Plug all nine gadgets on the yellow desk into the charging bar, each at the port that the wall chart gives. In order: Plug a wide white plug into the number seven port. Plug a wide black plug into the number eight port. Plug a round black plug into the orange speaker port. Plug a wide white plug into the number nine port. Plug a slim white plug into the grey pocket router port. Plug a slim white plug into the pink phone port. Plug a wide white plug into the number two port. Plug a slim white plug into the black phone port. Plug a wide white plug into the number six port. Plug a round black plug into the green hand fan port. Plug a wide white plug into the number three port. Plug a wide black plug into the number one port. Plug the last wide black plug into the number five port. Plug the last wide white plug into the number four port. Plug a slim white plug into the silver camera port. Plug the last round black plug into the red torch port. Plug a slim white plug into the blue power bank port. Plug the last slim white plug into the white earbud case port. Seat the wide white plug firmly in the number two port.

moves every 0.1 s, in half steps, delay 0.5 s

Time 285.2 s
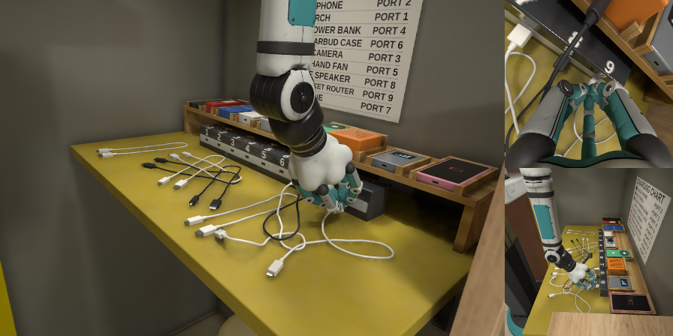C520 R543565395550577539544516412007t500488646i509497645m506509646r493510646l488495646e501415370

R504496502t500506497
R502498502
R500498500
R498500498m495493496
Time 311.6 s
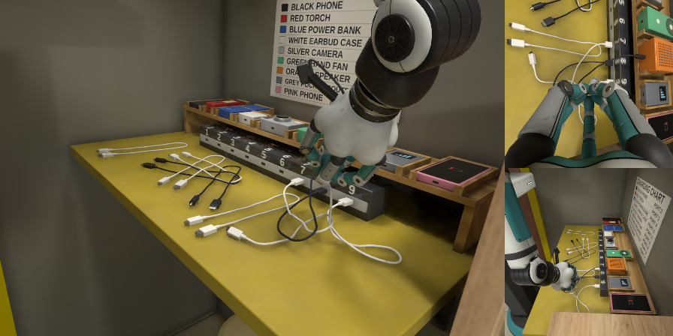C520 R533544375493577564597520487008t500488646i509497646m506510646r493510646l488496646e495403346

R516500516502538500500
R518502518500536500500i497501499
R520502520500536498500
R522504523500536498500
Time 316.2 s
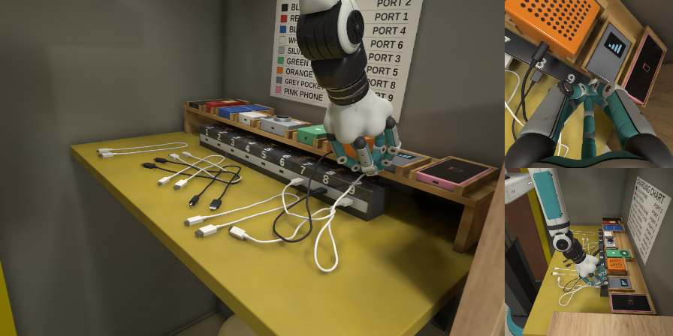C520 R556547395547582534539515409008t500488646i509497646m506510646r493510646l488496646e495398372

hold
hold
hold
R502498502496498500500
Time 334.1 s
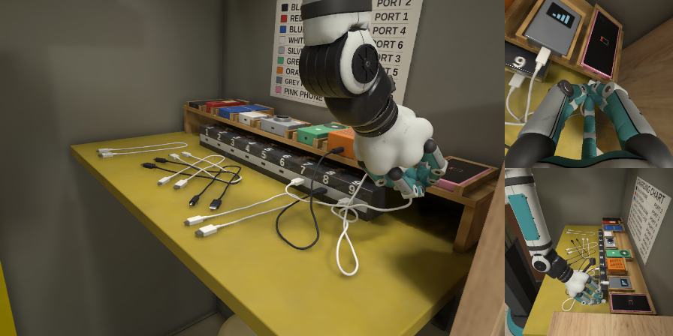C520 R567547376566566536529522407007t500489646i509497645m506509646r494511646l490495646e498407356

R505500494519494512500
R504500496521492512500
R504498496521492512500
R503500494521494510500
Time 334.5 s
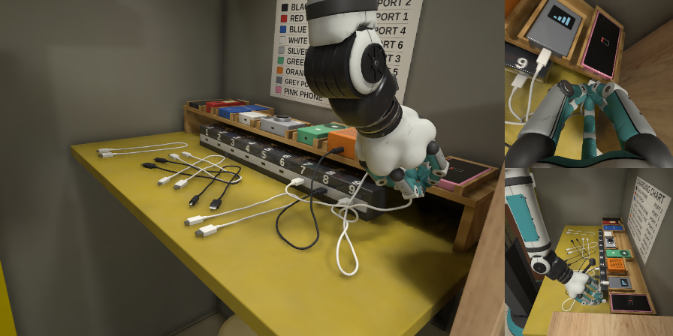C520 R568547376562566542531529409007t500489646i509497645m506509646r494511646l490495646e498408354

R503500494521494508500
R502500496521494508500
R502498498517496508500
R500498498513496506500
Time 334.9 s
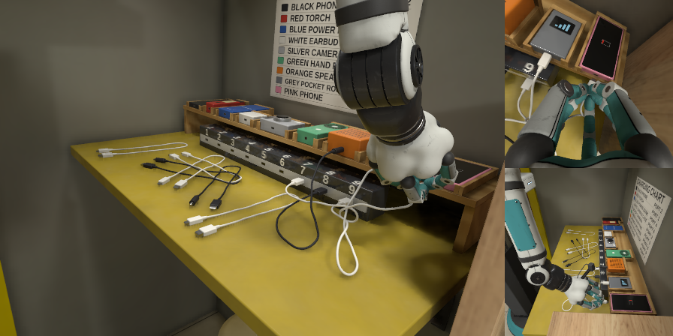C520 R569547375553565555532545416007t500489646i509497645m506509646r494511646l490495646e498412349

hold
hold
hold
hold
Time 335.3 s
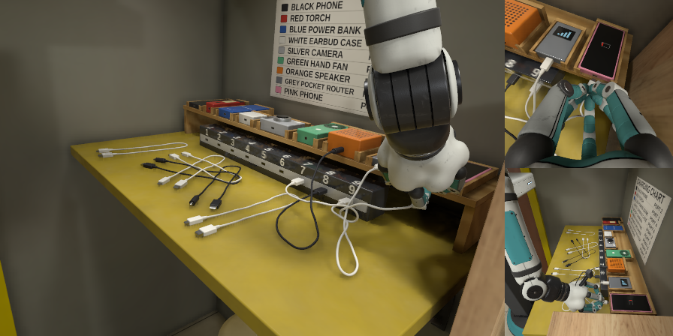C520 R570547375547559566531559426007t500489646i509497645m506509646r494511646l490495646e499418344

R500500502506500501500
R502500504510498503500
R502498502
R502498502
R502498504
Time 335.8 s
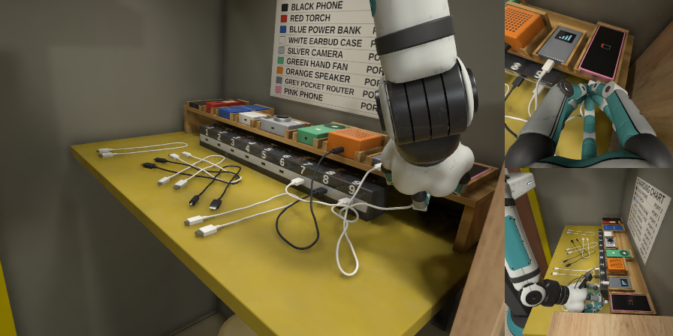C520 R570547375545557568532561428007t500489646i509497645m506509646r494511646l490495646e499419343

R501498506
R503498506
hold
R500496502
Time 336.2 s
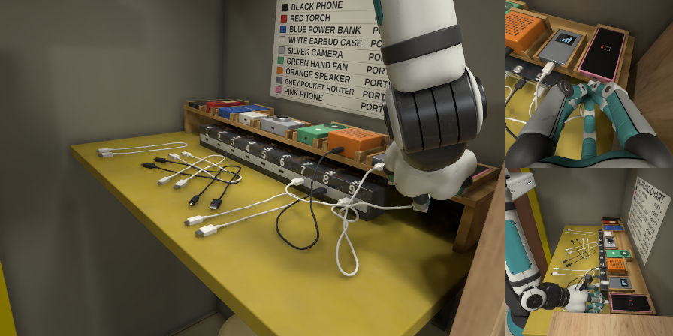C520 R571548375544555571531565431007t500489646i509497645m506509646r494511646l490495646e499422343

Ri494502497m497494496r503493496l507504496
Ri493502496m497493496r504492496l508504495
hold
Rt500504498i495502497m497495497r503493497l507504497
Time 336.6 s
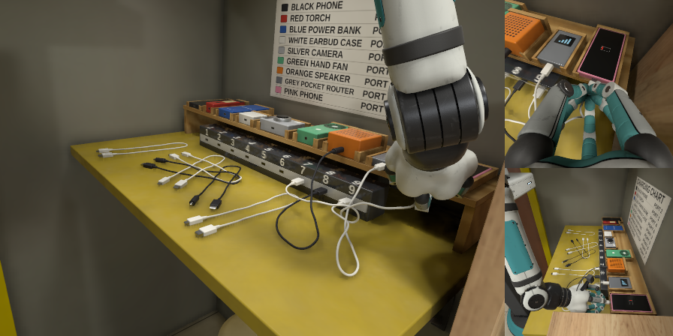C520 R571548376544555571531565431006t500489646i509497645m505509646r494511646l490495646e499422343

R502496502r503493496l507504496
R504496500l507504496
R506496501r504493496
R508496501
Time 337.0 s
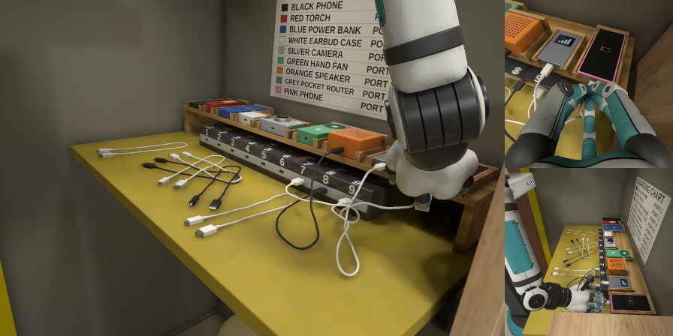C520 R572548376544555571531565431007t500489646i509497645m506509646r494511646l489495646e499422344

R509496505
R511496507i494502496m496494496
R515496510t500506498i493502496r505492495l510504495
R517496510t500505497
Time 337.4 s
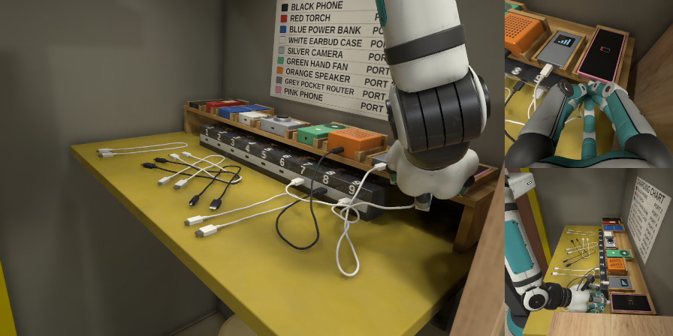C520 R572547376544555571531565431007t500489646i509497645m506509646r493511646l489495646e499423343

R517494512t500505497i493502496l511504494
R515496512t500505497m496493495
Rr506491494
hold
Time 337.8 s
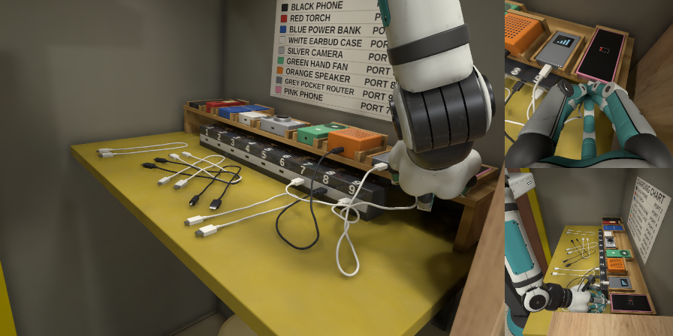C520 R572547376543555571531565431007t500489646i509497645m505509646r493511647l487495647e499423344

Rm496493496
hold
Rt500507496i491503494m495491494r507489493l513504493
R507498505t500512493i484505489m490485489r511483488l520507488
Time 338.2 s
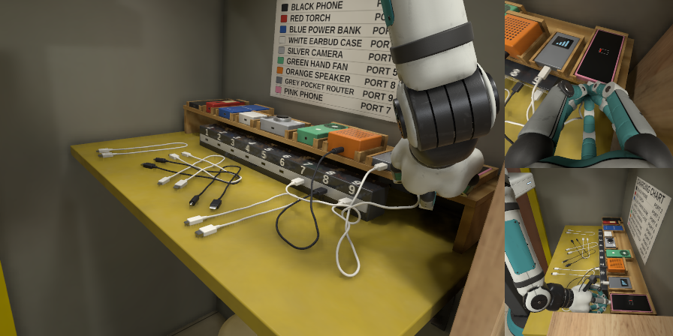C520 R573547377543556571531565431007t500490646i509497645m505509646r493511647l487496647e499423344

R500498500t500513492i482505488m489484487r512482486l522507486
R498498500t500508495i488504492m493489491r508487490l516506490
R500496500t500500499i498500499m499498498r502495497l505503497
Rt500494501i506498501m503504501r497501500l497501500
Ri506498502m504504502r497502501l496500501
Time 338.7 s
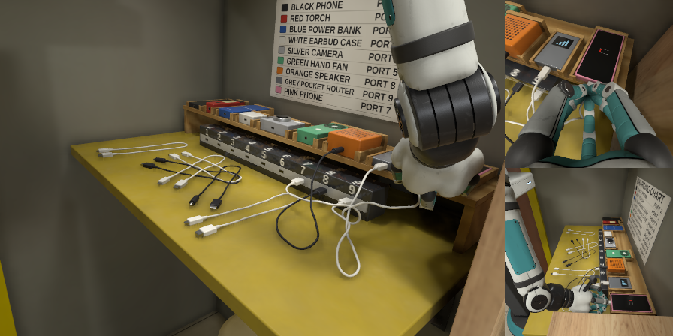C520 R573547377543556571531565431006t500490645i508498645m505509646r493511646l487496646e499423344

Rt500496501r497502500
Ri503499501r497502500l497500500
R496498500t500497500i504499500m502503500r495503500l495500500
R492496497t500498500i502499500m501502500r496502501
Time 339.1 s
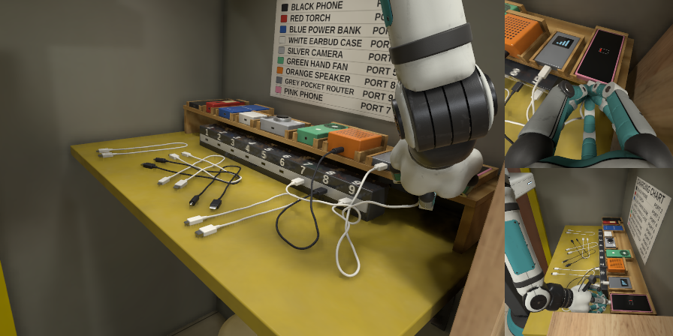C520 R573547376543555571531565431007t500489645i509497645m506509645r494511646l488495646e499423344

R491494495498504500500t500495500i505498500m503504499r495504500l494499500
R487490492494506501500t500498500i502499500m501502500r498502500l499499500
R481482488487512505500t500495500i505498500m503504500r498503500l497498500
R476474483481516504500t500498500i502499500m502502500r500501500l499499500
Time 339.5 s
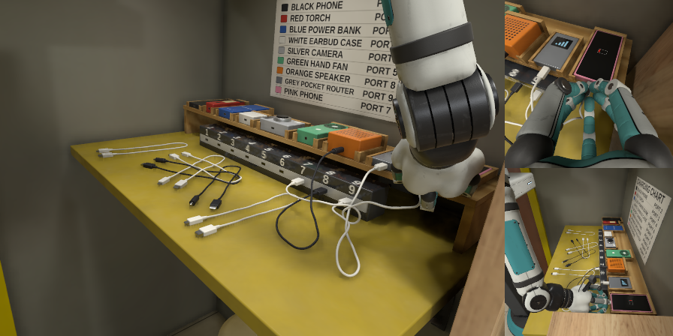C520 R573547376544555571531565431015t500485646i514496647m509512647r491513646l485495646e499423344

R470464480479516506500t500495500i505499500m503504500r499503500l496499500
R468458480479516506500
R475470491486506502500
R481490504494490501500
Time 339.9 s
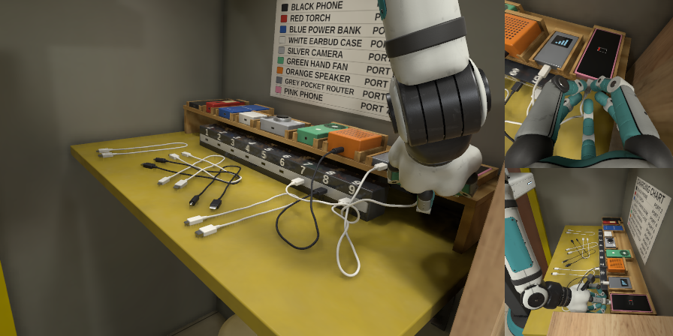C520 R572546375546558568528563427024t500481646i518494646m511515646r487517646l481494646e498416344

R481498510498478500500
R476498513498470500500
R472498515498466500500
R470496517498466498500
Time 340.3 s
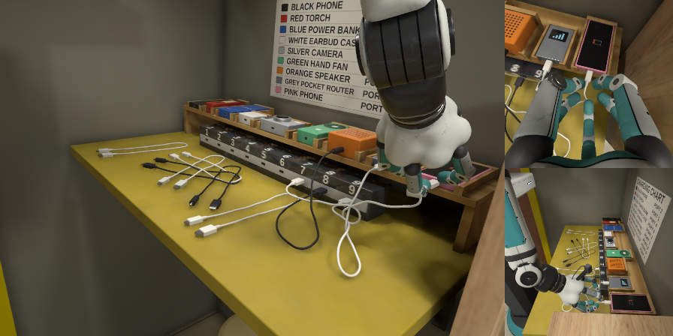C520 R566539370551568553517552416032t500476646i522493646m514519646r486519646l477493646e495402347

R468496516498466498500
R468498516496466500500
R470498517498466500500
R470498517498466498500
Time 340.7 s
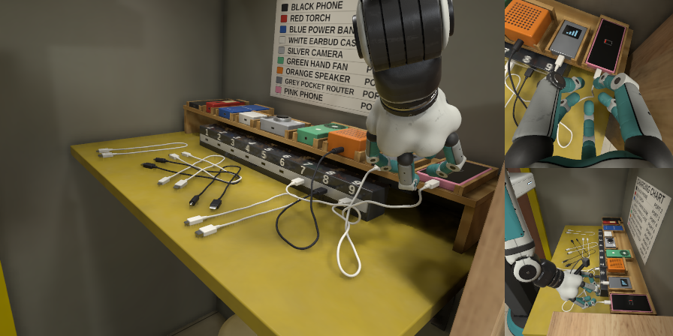C520 R561539373541570559531550419033t500475646i523493646m514520646r486520646l477493646e495402346

R470498517498464498500
R470496517498464498500
R470496517498466498500
R470496517498466498500
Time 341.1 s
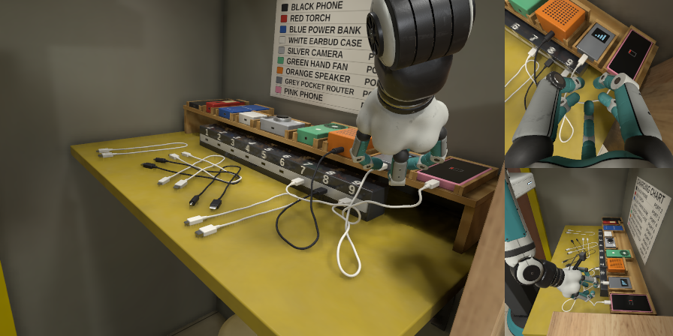C520 R555538377525571566552548429033t500475646i523493646m514520646r486520646l477493646e495403346

R470498519498466498500
R470498519498466498500
R472496519498466498500
R470496517500466498500
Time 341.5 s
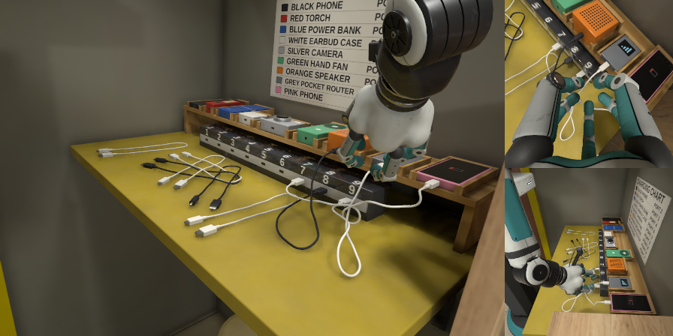C520 R548538380508571570570546445033t500475646i523493646m514520646r486520646l477493646e496404348

R470498519500466498500
R470498519498466496500
R470498519498466496500
R470498519500466498500
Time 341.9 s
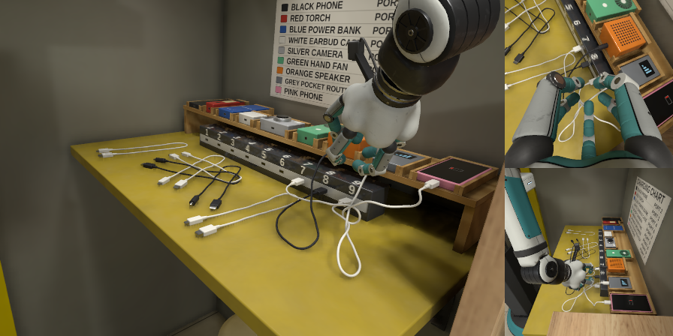C520 R541538384491572568583544464033t500475646i523493646m514520646r486520646l477493646e497405351

R470498519500466498500
R470498519500466498500
R470498519500464496500
R470498519500464496500
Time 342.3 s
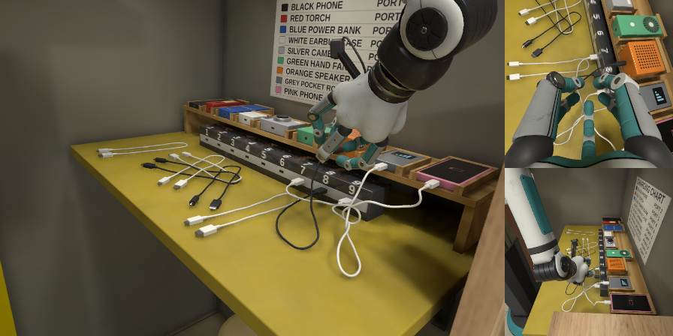C520 R535538388476573564590541487033t500475646i523493646m514520646r486520646l477493646e497405356

R470498519500466498500
R470498519502466498500
R470498519502466498500
R470498519500466498500
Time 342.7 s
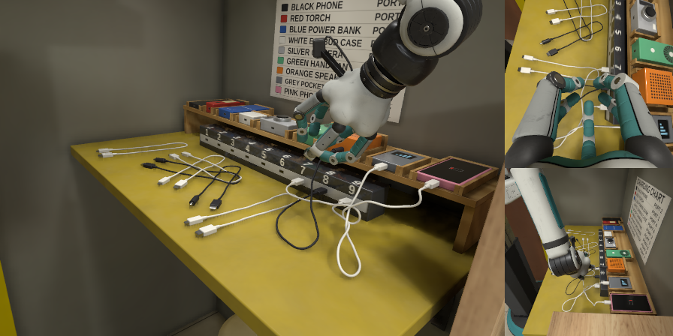C520 R528538392461574555591540511033t500475646i523493646m514520646r486520646l477493646e498406361

R470498519500466496500
R470498519502466496500
R470498519502466498500
R468498518502466498500
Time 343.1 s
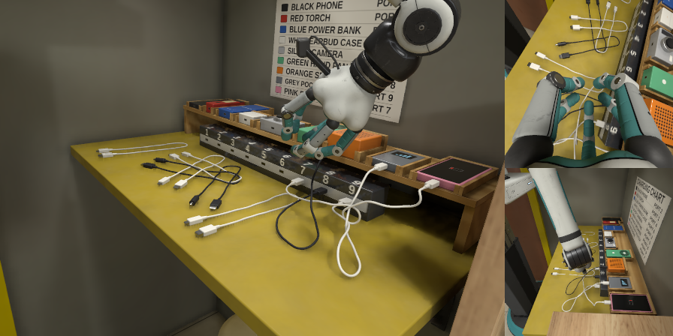C520 R522538396449574544586537536033t500475646i523493646m514520646r486520646l477493646e498406368

R467498520502466498500
R469498521502466498500
R470498519502466498500
R470498517502466498500
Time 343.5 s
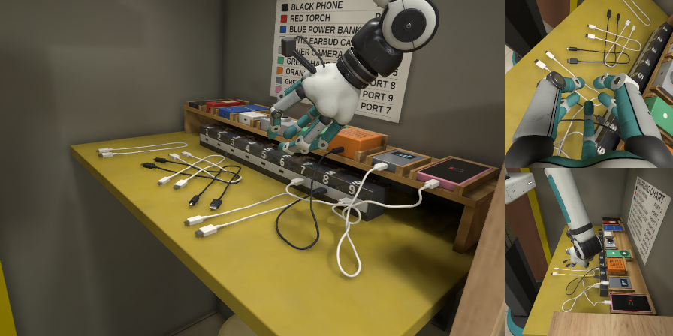C520 R515538400441575531574535557033t500475646i523493646m514520646r486520646l477493646e498405376

R470498519502466498500
R470498519502466500500
R468498518502466500500
R468498518504466498500
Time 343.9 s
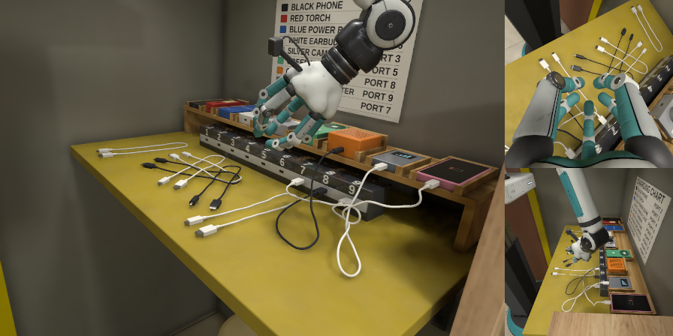C520 R508538404436575516557533575033t500475646i523493646m514520646r486520646l477493646e496404384

R468498518504466498500
R468498518502466500500
R470498519502466500500
R470498519504466500500
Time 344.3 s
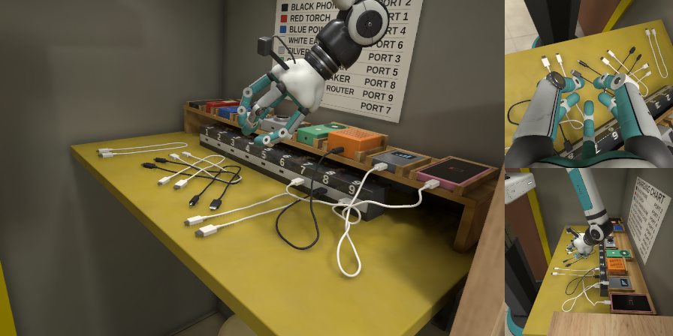C520 R502538407435576500536531588033t500475646i523493646m514520646r486520646l477493646e493403393

R470500517504466500500
R468502516502466500500
R468508516502466500500
R468516516504466500500
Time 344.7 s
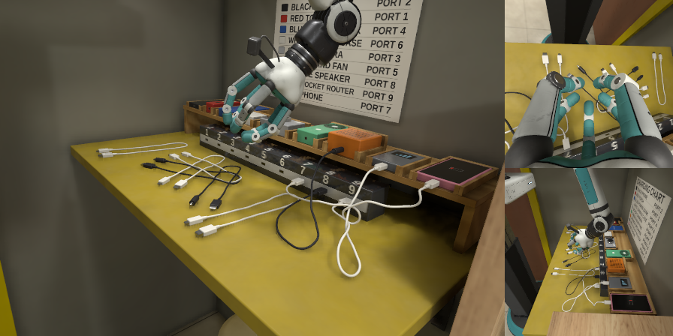C520 R495538411437576485511529595033t500475646i523493646m514520646r486520646l477493646e489401401

R468526516504466502500
R470534517502466502500
R470536519502466500500
R468536516502466500500
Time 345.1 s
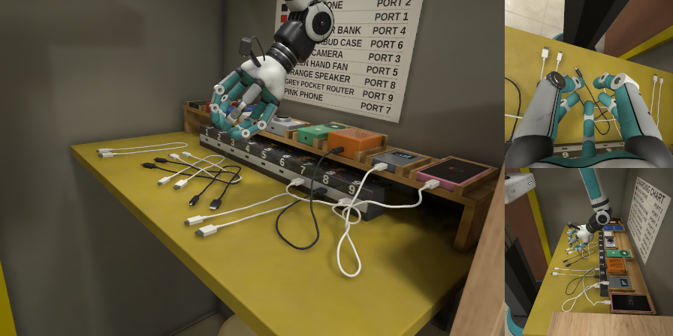C520 R489539415443576470486527595033t500475646i523493646m514520646r486520646l477493646e484400410

R468536516502466502500
R468536516504466502500
R468536516504468502500
R470536517504468502500
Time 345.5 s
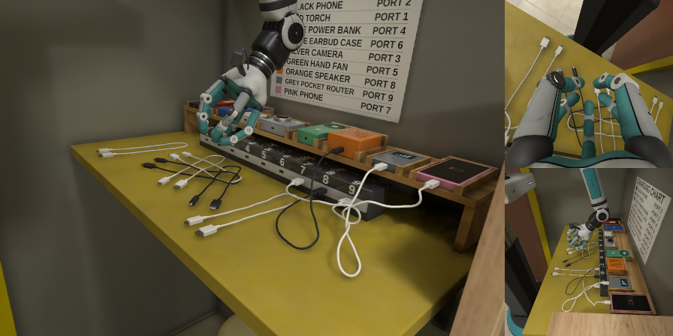C520 R482545419451576457461525589033t500475646i523493646m514520646r486520646l477493646e479405420

R470536515502466502500
R472532513502470502500
R483518506502482500500
R494504499
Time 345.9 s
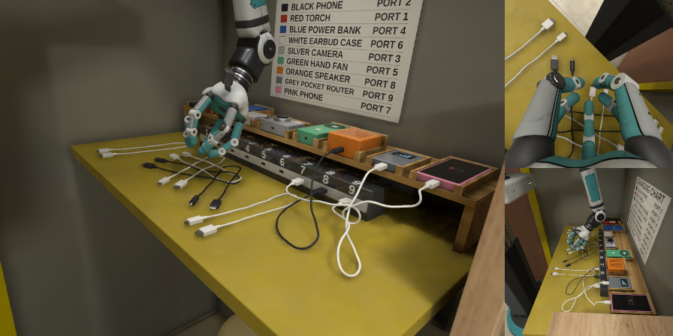C520 R476554423463576447439522576033t500475646i523493646m514520646r486520646l477493646e472412430

hold
hold
hold
hold
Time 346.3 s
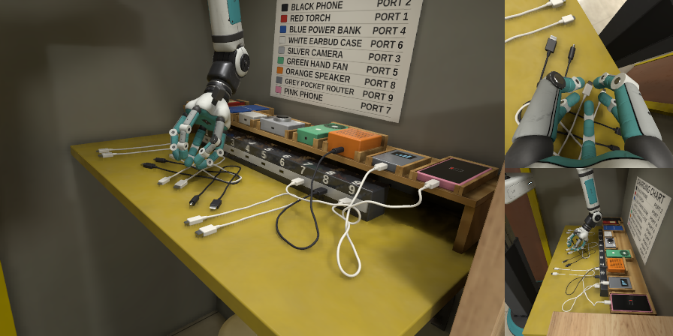C520 R470561427474576441423520560033t500475646i523493646m514520646r486520646l477493646e466417436

R500498496
hold
hold
hold
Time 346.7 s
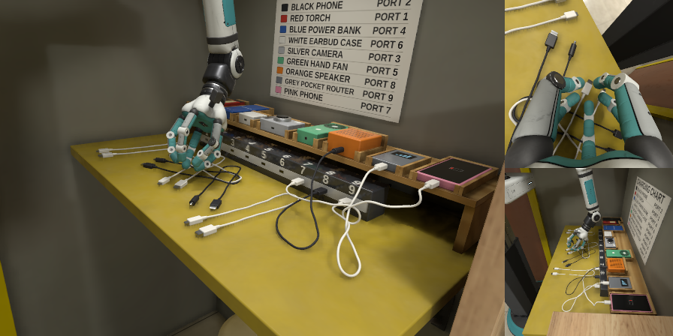C520 R470561427475577441422520559033t500475646i523493646m514520646r486520646l477493646e465417436

R496506502500494500500
R490512503500488500500
hold
hold
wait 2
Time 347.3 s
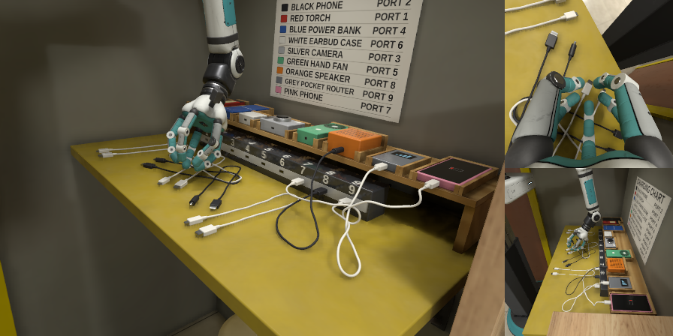C520 R470562427475577441422520559033t500475646i523493646m514520646r486520646l477493646e465417437

hold
R498504496
R497508494500502502500
R495514489502504502500
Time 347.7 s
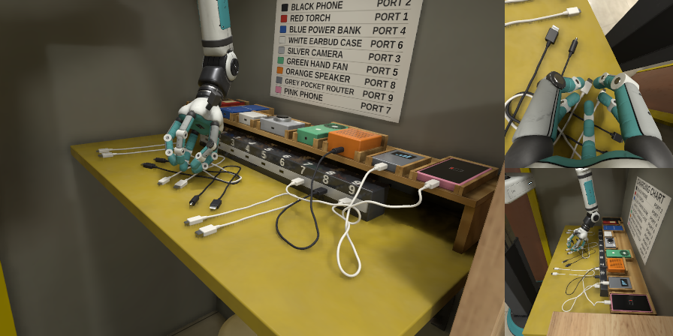C520 R468563427478577440419520555033t500475646i523493646m514520646r486520646l477493646e464418438

R493518487502504500500
R495518489500504500500
R497516494
R498512496
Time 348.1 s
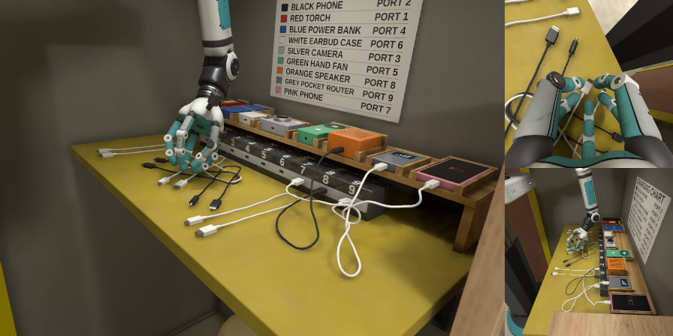C520 R468564427478577440419520555033t500475646i523493646m514520646r486520646l477493646e464419438

R500508500t500501500i499500500m499499500r501499500l501500500
R503512506t500505500i496501500m497496500r503496500l505501500
R505516511t500508500i492502500m495493500r504494500l507503500
R503514508t500510500i490503500m494491500r503492501l507505501
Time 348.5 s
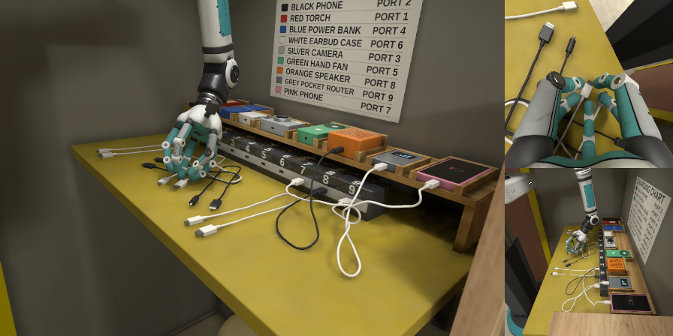C520 R467568425476577440421519558033t500475646i523493646m514520646r486520646l477493646e465423438

R502510502t500502499i497501498m498497498r497498500l498503500
Rt500505498i492502496m495493496r500495499l502504499
R500506496t500507497i491503496m493492495r500493498l504505498
hold
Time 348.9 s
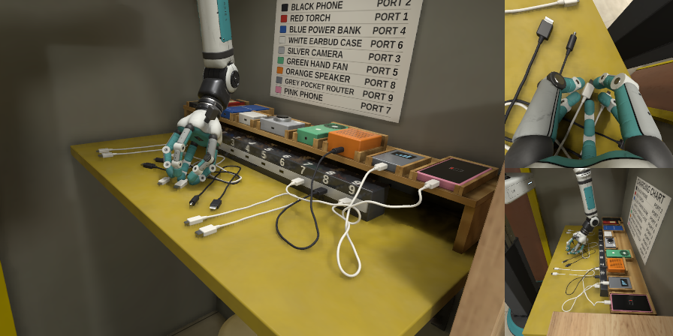C520 R468570426476577440421519558026t500478646i522493646m513518647r491517645l483491645e465426438

R498506496t500504498i497501499m495495497r499496500l502504500
R498506496t500504498i498501499r499496499
hold
Rt500505498
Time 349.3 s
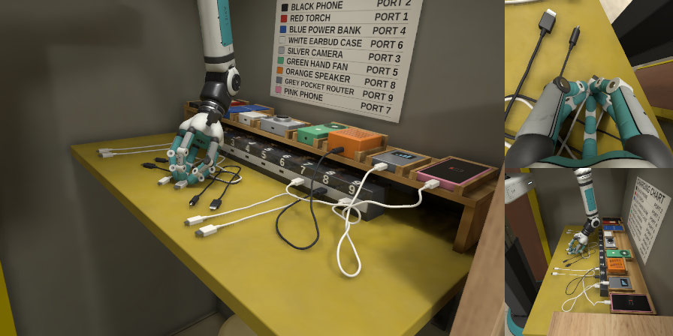C520 R468572427476577441421519558012t500484645i513496644m509511645r496511643l490493643e465427438

hold
hold
R498504496
R498500496
